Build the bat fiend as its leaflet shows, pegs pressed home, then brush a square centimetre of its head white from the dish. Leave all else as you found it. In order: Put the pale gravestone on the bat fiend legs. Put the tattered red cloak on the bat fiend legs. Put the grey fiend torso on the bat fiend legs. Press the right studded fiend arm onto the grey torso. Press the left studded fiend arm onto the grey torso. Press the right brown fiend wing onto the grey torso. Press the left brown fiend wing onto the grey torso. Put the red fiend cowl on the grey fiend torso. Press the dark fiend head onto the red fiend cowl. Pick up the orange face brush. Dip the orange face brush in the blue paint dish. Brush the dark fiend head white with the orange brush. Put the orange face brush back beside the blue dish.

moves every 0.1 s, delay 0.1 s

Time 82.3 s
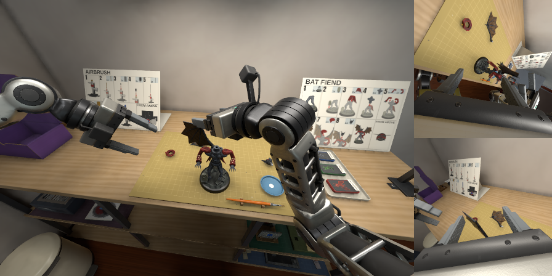C541 R500551336444541572579502561085e563590277 L455566324567571523567430524085e372535257 E500540

R539491503488475499500
R548496496491479494500
R555504490493484489500e543478499
R556512482495492485500e554478487
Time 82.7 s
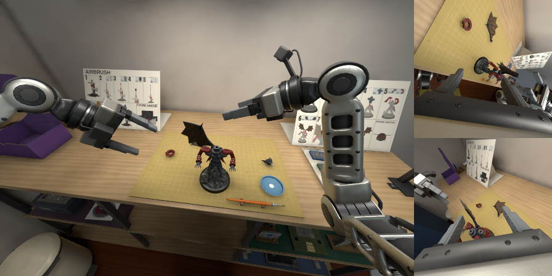C541 R519548336427554543556510582085e578582281 L455566324567571523567430524085e372535256 E500540

R555518476498498484500e558480473
R550522470499501486500e548492462
R545524467499501491500e544496450
R537525466499501495500e536501444
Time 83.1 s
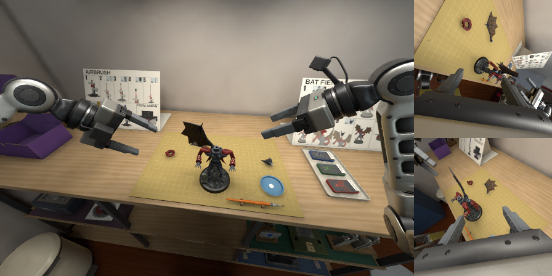C541 R542556325439569539554501584085e600575271 L455566324567571523567430524085e372535257 E500540

R530523468
R521518476
R512512485
R505507492
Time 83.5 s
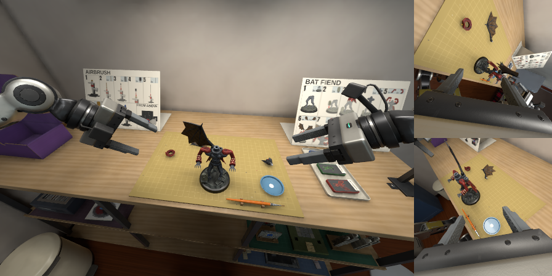C541 R554564313441571539555500584085e610577249 L455565324567571523567430524085e372535257 E500540

hold
R500502499
R500501500
hold
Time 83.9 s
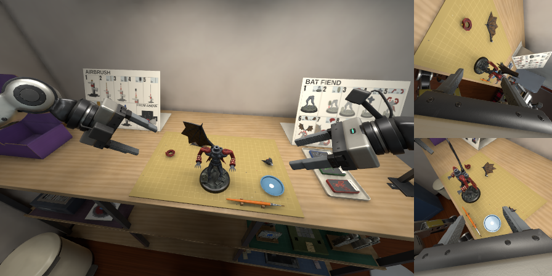C541 R555566312441571538555500584085e610578246 L455566324566571523567430524085e372535257 E500540

hold
L499500500
R499500501 L498500499 B500500497
R498500501500499500500 L497500499 B500500494
R497500502 L497500499501499500500 B500500491
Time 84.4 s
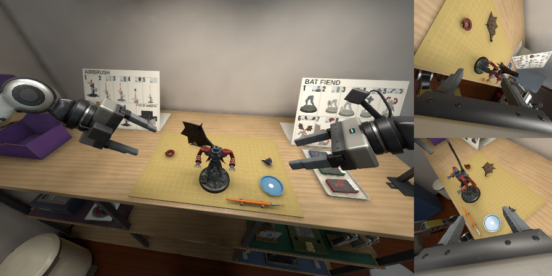C541 R554566312441571538555500584085e610578246 L455566324567571523567430524085e372535256 E500540

R496500502500499500500 L496500499 B500500488
R495500503500498500500 L494500497500498500500 B500500486
R493500504500498500500 L492500496 B500500483
R491500505500497500500 L491500496500498500500 B500500481
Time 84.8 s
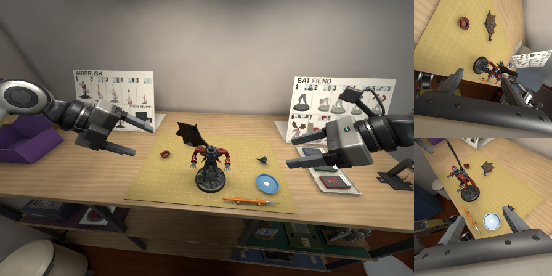C541 R553566313440571537552500585085e610578249 L452566323566571525566429525085e371535253 E500540

R490500506500497500500 L489500495500497500500 B500500480
R488500506500497500500 L488500494500496500500 B500500479
R487499506500496500500e493502514 L487500493500496500500 B500500478
R487499507501496500500 L486501493499496500500 B500500477
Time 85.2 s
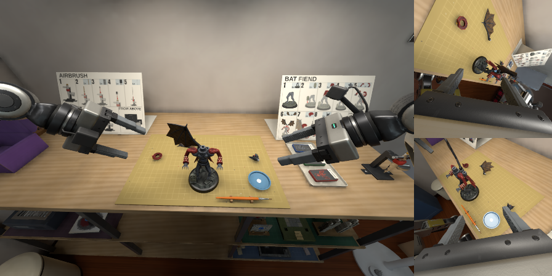C541 R548566316438571534548500588085e609577253 L447565321565571528565429528085e370534247 E500540

R486500507501496500500 L485501493499496500500 B500500477
R485500507500496500500 L485500492500496500500 B500500478
R485500507500496501500 L486499491501496500500 B500500479
R486500506500496501500 L486500491500496500500 B500500480
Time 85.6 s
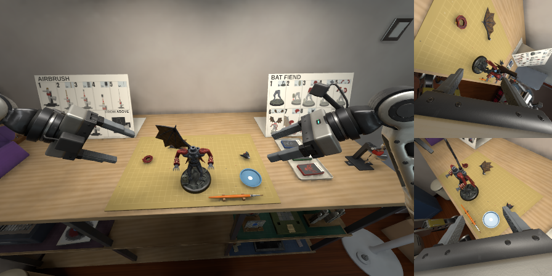C541 R541566319436571530543500590085e605577260 L441566317563571532563429532085e368533239 E500540

R486500505500496500500 L487500492500496500500 B500500482
R487500505500496500500 L488500492500496500500 B500500485
R488500505500497500500 L488500493500496500500 B500500487
R489500504500497500500 L489500493500497500500 B500500489
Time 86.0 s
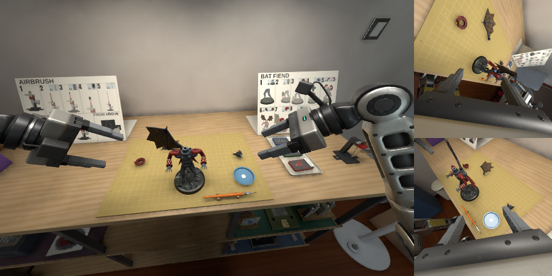C541 R536566321434571526537500593085e602577265 L435566314561571536561429536085e368531231 E500540

R491500503500497500500 L492501494499498500500 B500500492
R493500502 L494501495499498500500 B500500496
R494500502500499500500 L494500496
R494500502500499500500 L495500497500499500500
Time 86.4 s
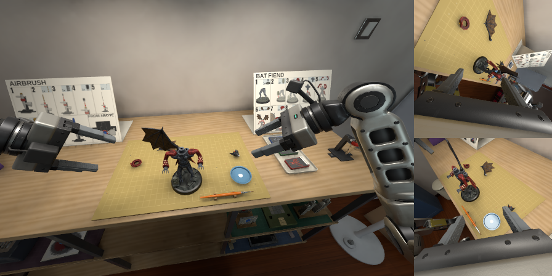C541 R532566322434571524534500594085e600577268 L432566311559571538560430538085e368529226 E500540

R496500501500499500500 L497500498
L499500499500499500500
R500500500
hold
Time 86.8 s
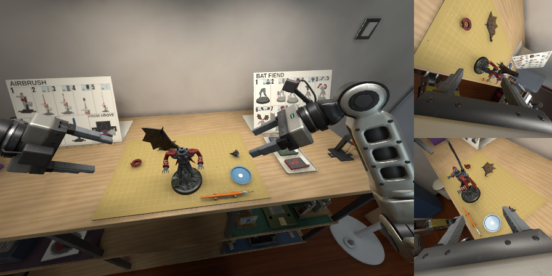C541 R531566323433571523533500594085e599577269 L431566311559571538559430539085e368529224 E500540

hold
L498502507498498502497
L496505516495496505500
L497513527492492509500
L499521536489489512500
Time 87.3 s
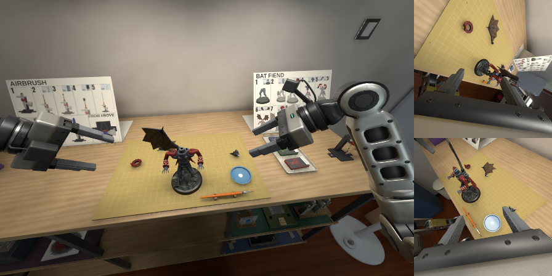C541 R531566323433571523533500594085e599577269 L430567314555574538561433543082e368530229 E500540

L501528542487486513500
L504532545487484513500
L508533546488483513500
L511531547489483511500e530511563
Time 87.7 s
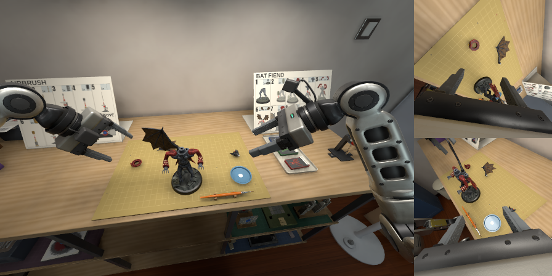C541 R531566323433571523533500594085e599577269 L431578331534589531560454565082e372537254 E500540

L514529546489482510500
L517526546489481509500
L522525544489480507500
L526522542489479506500
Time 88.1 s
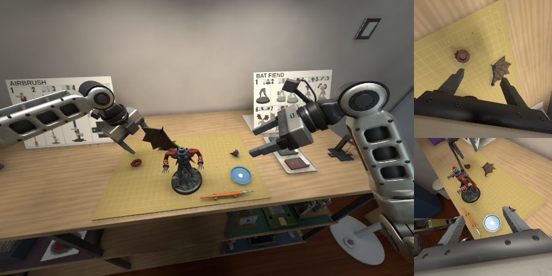C541 R531566323433571523533500594085e599577269 L436591351513597521545476586082e387541281 E500540

L529517536489479505500
L531512528489480504500
L525509516492485503500
L517506506495492502500
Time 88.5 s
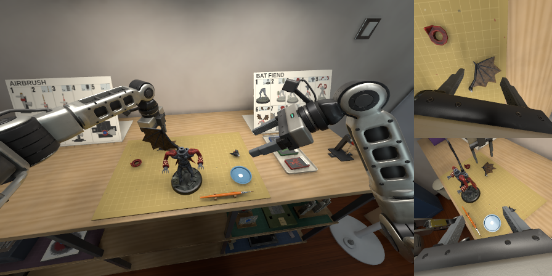C541 R531566323433571523533500594085e599577269 L449598366502600505518495598082e414543299 E500540

L508503502498496501500
L504501501
hold
hold
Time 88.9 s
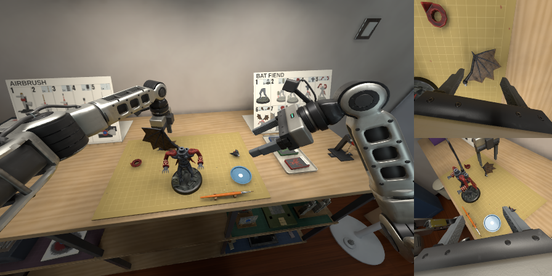C541 R531566323433571523533500594085e599577269 L453600368500600500510500600082e423543302 E500540

hold
L500506500
L501513500
L501519501
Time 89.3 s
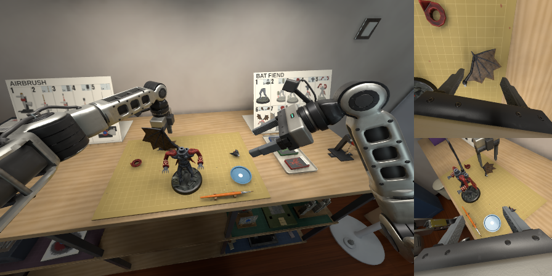C541 R531566323433571523533500594085e599577269 L454602368500600500510500600082e423543302 E500540

L500521501499500500500
L500519500
L501514500
L500508500
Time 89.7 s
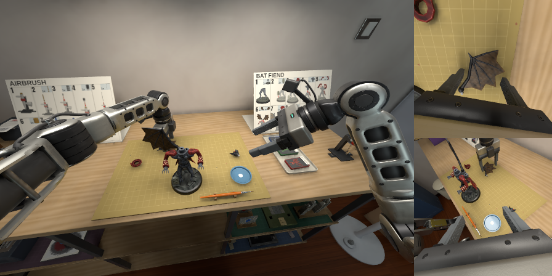C541 R531566323433571523533500594085e599577269 L454610368500600499510500599082e425547302 E500540

L500503500
hold
L500500500500500499460
L500500500500500500460
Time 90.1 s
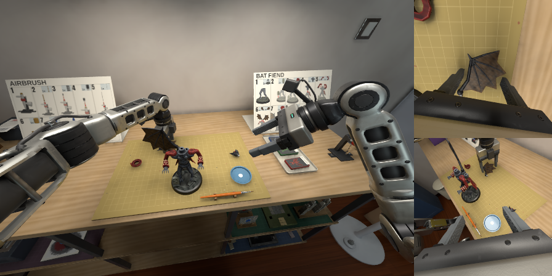C541 R531566323433571523533500594085e599577269 L454611368500600500510500600079e426548302 E500540

L500501500500500500460
L500500500500500500490
L500500500500500500490
L500500500500500500490
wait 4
L500492500
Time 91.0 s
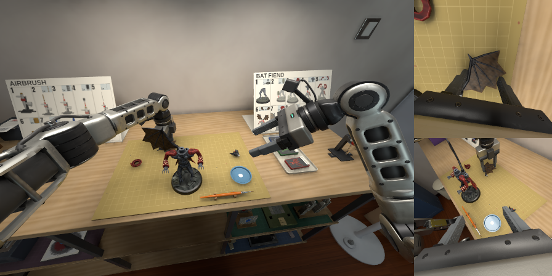C541 R531566323433571523533500594085e599577269 L454611368500600500510500600067e426548302 E500540

L500482501
L498472508
L496467515500501500500
L498466518501507499500
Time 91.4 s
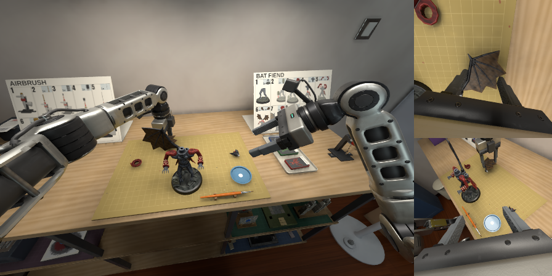C541 R531566323433571523533500594085e599577269 L453603370501600500510500599067e426545303 E500540

L500469518502514498500
L501475514503521496500
L502480510504526495500
L503483507506527495500
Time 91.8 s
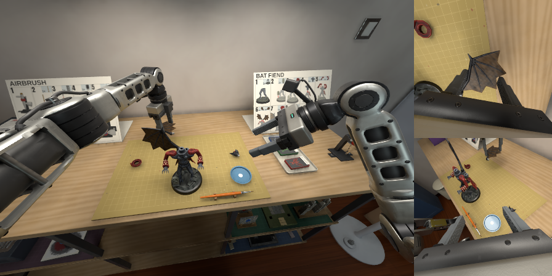C541 R531566323433571523533500594085e599577269 L453590377505600502534496594066e434537305 E500540

L504483506506527495500e490492498
L504484504507528494500e488492500
L506484503507528494500
L507484501508527494500
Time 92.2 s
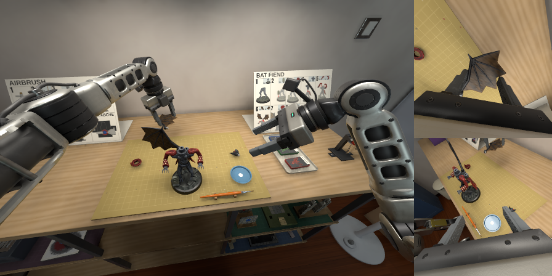C541 R531566323433571523533500594085e599577269 L455583379516598508568484571066e431534305 E500540

L508484500509526494500
L508483499510526494500
L509483497511526494500
L510482496512525493500
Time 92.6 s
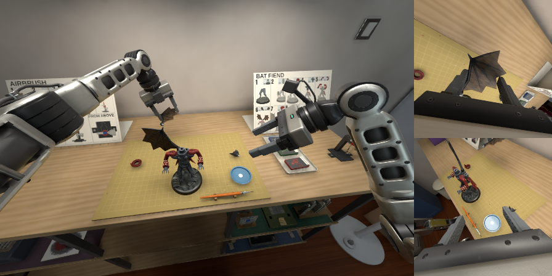C541 R531566323433571523533500594085e599577269 L459576379528595513588469536066e424534304 E500540

L512482494513525493500
L514482492515524494500
L515481490517522494500e476505491
L517480487519520494500e473508487
